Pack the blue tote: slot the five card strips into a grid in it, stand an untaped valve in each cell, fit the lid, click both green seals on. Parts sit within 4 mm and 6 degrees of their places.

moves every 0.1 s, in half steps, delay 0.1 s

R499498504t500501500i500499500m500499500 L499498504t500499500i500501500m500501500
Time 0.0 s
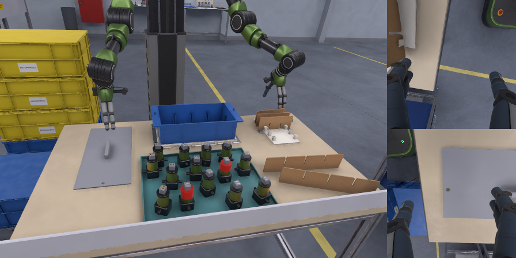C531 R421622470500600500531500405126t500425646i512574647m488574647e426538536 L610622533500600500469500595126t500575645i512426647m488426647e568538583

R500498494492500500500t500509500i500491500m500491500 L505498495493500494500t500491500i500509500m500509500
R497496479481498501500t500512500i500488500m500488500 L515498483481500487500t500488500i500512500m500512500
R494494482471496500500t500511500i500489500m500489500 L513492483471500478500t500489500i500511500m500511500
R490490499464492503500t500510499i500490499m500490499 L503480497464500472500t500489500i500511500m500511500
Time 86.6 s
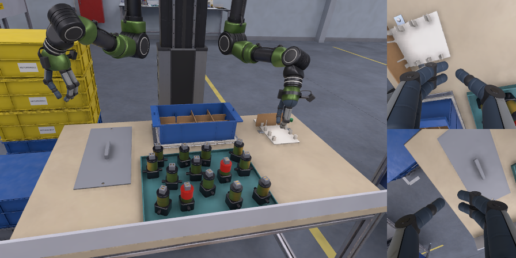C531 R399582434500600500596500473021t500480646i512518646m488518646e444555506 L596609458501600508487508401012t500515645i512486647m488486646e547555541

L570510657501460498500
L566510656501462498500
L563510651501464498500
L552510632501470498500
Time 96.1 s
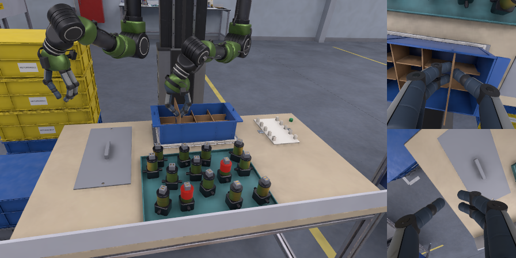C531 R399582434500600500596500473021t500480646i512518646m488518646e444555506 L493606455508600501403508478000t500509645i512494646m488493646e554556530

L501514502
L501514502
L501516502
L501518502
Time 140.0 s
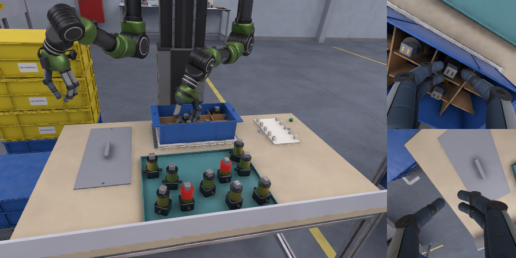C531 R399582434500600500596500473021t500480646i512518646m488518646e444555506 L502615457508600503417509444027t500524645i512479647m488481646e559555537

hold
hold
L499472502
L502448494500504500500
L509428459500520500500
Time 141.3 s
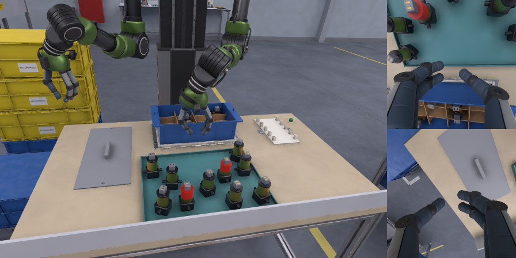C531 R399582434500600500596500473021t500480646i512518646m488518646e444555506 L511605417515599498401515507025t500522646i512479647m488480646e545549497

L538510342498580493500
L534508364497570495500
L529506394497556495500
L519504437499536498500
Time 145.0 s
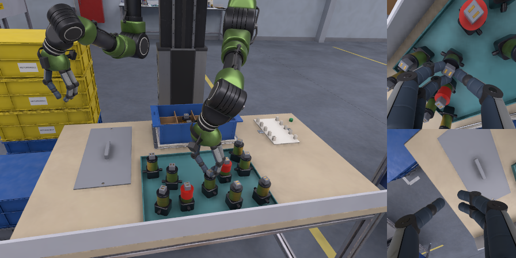C531 R399582434500600500596500473021t500480646i512518646m488518646e444555506 L518614386516598488419520555004t500510644i512483647m488496645e540526463

L504388509500498500500i500516494
L508370531500488500500t500489495i500514495m500504498
L517372567500472500500t500488494i500516494m500505497
L528400605502456501500t500486493i500517493m500507496
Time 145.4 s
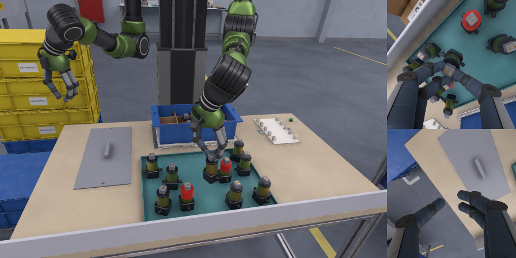C531 R399582434500600500596500473021t500480646i512518646m488518646e445555506 L519596389516598488416520551003t500510644i512482647m488497645e543535472

L536434636501444502500m500506497
L541464654501436502500
L543480663501430502500
L543486665501428502500
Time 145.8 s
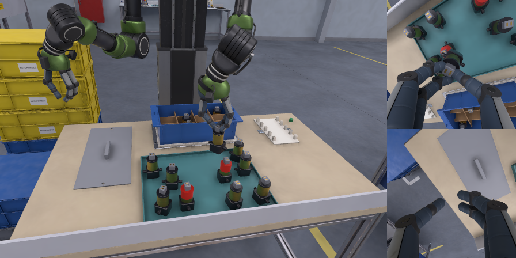C531 R399582434500600500596500473021t500480646i512518646m488518646e444555506 L525587412518598494404519521003t500509644i512482647m488497644e548548494

L543486665501428502500
L541486664499430502500
L543486663499430502500
L541488662499430502500
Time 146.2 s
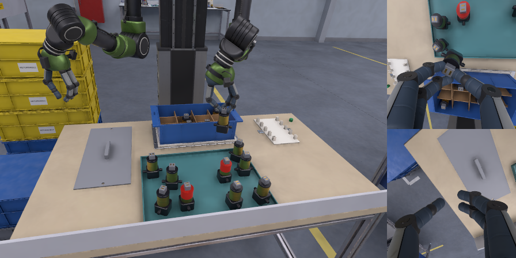C531 R399582434500600500596500473021t500480646i512518646m488518646e444555506 L531586434518598500402518488003t500509644i512482647m488497644e552554514

L542494660499430502500
L537506640499440502500
L528526605500456500500
L518532565500472500500
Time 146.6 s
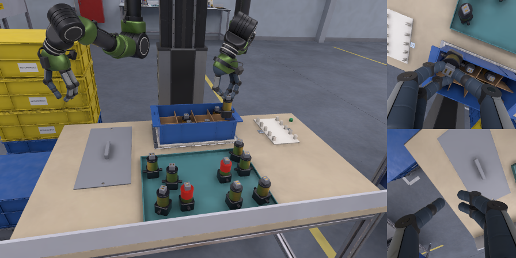C531 R399582434500600500596500473021t500480646i512518646m488518646e444555506 L537586458515599506413516454003t500509644i512482647m488497644e556555542

L508526531
L503514513
Lt500487494i500518493m500505498
hold
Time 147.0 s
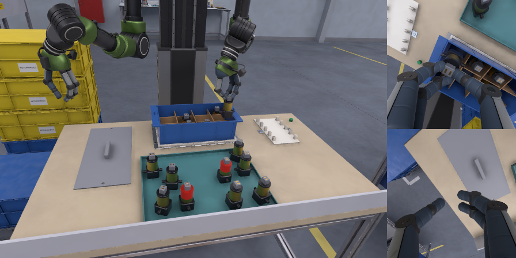C531 R399582434500600500596500473021t500480646i512518646m488518646e444555506 L538590464515599507417516446003t500509644i512482647m488497644e558553552

hold
hold
hold
L499512502498502501500
L498530499494504500500
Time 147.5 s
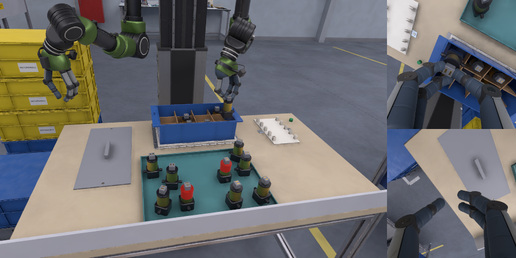C531 R399582434500600500596500473021t500480646i512518646m488518646e444555506 L538590464515599507417516446003t500509644i512482647m488497644e558553552

L498554501
L498570501
L499580502498502501500
L499582502
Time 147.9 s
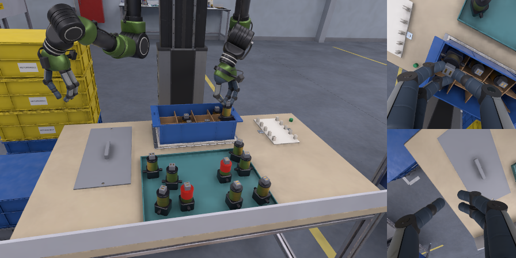C531 R399582434500600500596500473021t500480646i512518646m488518646e444555506 L538598464515599505416515447003t500509644i512482647m488497644e559552555

L501578504i500519492m500504498
L501570504
L501554504
L499536502
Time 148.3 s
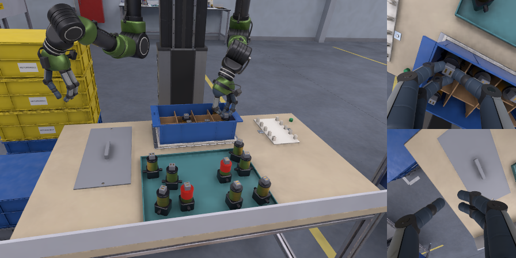C531 R399582434500600500596500473021t500480646i512518646m488518646e444555506 L538611464514599504416514448003t500509644i512482647m488497644e559552556

L499520502
hold
hold
hold
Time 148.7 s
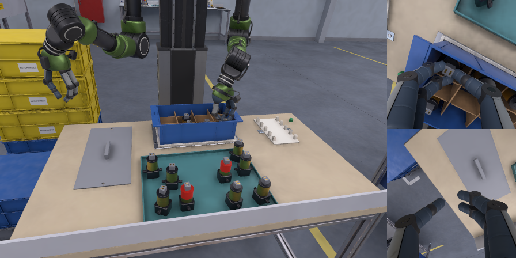C531 R399582434500600500596500473021t500480646i512518646m488518646e444555506 L538614464514599504416514448003t500509644i512482647m488497644e559552556

Lt500490496i500515494m500503499
Lt500497499i500505499m500501500
Lt500501500i500499500m500499500
Lt500502500i500498500m500498500
Lt500503500i500497500m500496500
Lt500504500i500497500m500496500
hold
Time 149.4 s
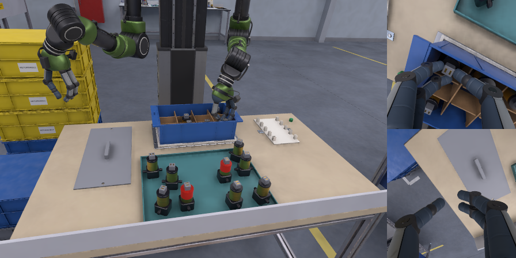C531 R399582434500600500596500473021t500480646i512518646m488518646e444555506 L538614464514599504416514448009t500512644i512478647m488493645e559552556

Lt500504500i500500499m500498500
Li500503500
Lt500503501i500505500m500495501
Lt500502501i500504500m500493501
hold
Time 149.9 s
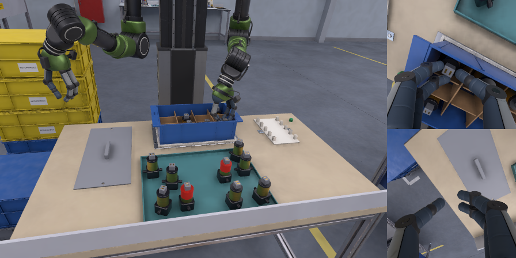C531 R399582434500600500596500473021t500480646i512518646m488518646e444555506 L538614464514599504416514448014t500516644i512480647m488490645e559552556

Li500502499m500496501
Li500502499
hold
Li500501500
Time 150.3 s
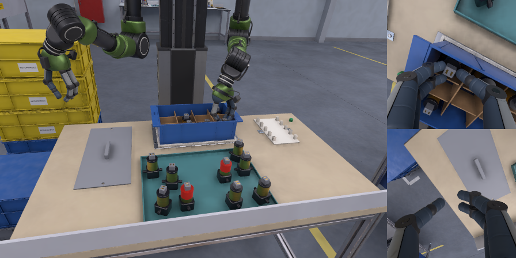C531 R399582434500600500596500473021t500480646i512518646m488518646e444555506 L538614464514599504416514448016t500517645i512482647m488485646e559552556

hold
L499500502
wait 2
R520506493500488500500t500498500i500502500m500502500 L501476502
R543514485500472500500 L508454500500498500500
R579524469501450498500 L538430496499492502500
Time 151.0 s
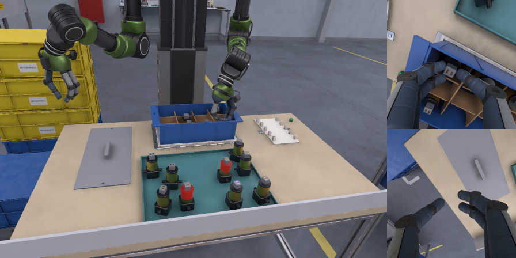C531 R402583433500600500597500477024t500479646i512520646m488520646e445555506 L538612464514599504416514448016t500517645i512482647m488485646e559552556

R605532458501434498500 L575424491499486502500
R626538449499422498500 L614436485499478504500t500501501m500499500
R635542445499416498500 L639454483499474504500
R639544444499414496500 L654468483498472506500
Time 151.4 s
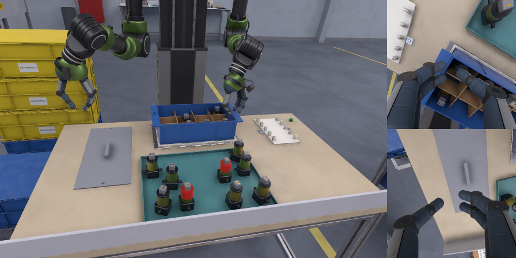C531 R416588427500600501599500510025t500478646i512520646m488520646e446556509 L549602462512599505420512441017t500517645i512483647m488484646e555552556

R639546444501412496500 L658474489497470505500
R640544442501412496500 L662478498497470505500
R640546442501412496500 L661478510497468505500
R640544442499412496500 L662478523497466503500
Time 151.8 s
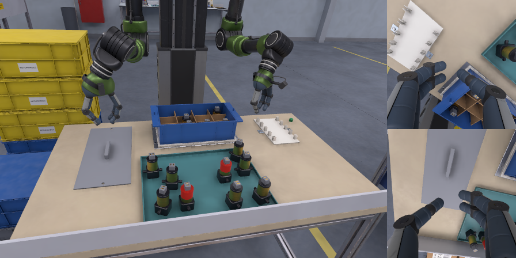C531 R441596416501600503580498560025t500478646i512520646m488520646e446556510 L577598460507600505432508427017t500518646i512483647m488484646e546554546

R639544444499412496500 L659478534495466503500
R639544444499412498500 L655478546495466503500
R634542447501416498500 L651476555495466505500
R614536454501428498500 L647476562495466505500
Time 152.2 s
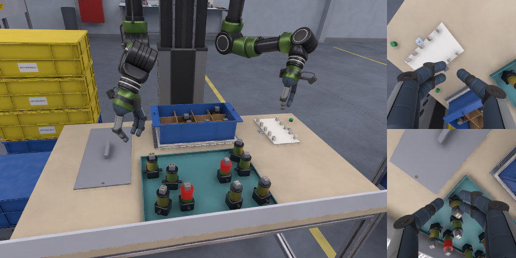C531 R463603407500600504544496590025t500478646i512520646m488520646e448555504 L602594466503600502446504416017t500518646i512483647m488484646e547555537

R589526462501444498500 L640478565497466503500
R556516476499464498500 L618480561497470503500
L590484549498476501500
L555490533
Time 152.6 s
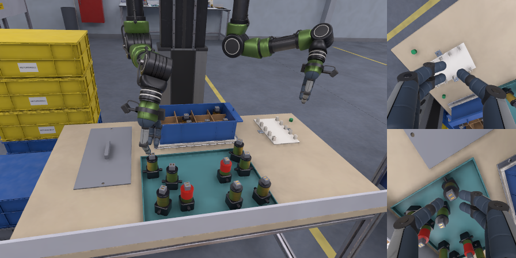C531 R474607402499600504521496598025t500478646i512520646m488520646e450555499 L620591474500600500460500408017t500518646i512483647m488484646e553556531

hold
hold
hold
hold
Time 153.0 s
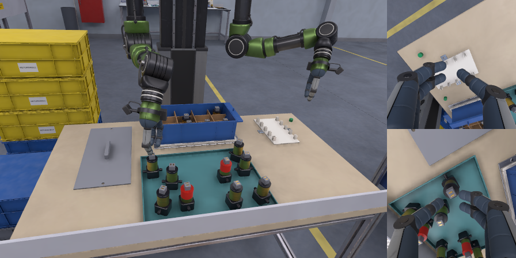C531 R475607402500600504519496598025t500478646i512520646m488520646e450555499 L625591477500600500464500407017t500518646i512483647m488484646e556556530

hold
L499498502
hold
R498498501
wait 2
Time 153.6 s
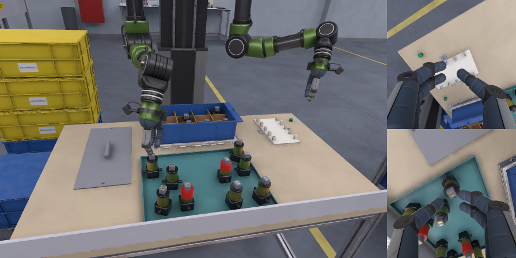C531 R475607402500600504519496598025t500478646i512520646m488520646e450555499 L625591477500600500464500407017t500518646i512483647m488484646e556556530

R499510502
R502522501
R502532501
R501536502
